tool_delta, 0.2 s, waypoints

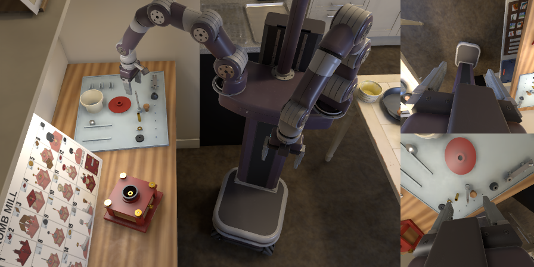R -299 1116 1162, -1 100 0, 40 0 92, 72. L 264 956 654, 0 100 0, -95 0 30, 94. Base. Camera 1292, 0 78 62, 100 0 0

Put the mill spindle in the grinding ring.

R496500510500500501464 L500500500
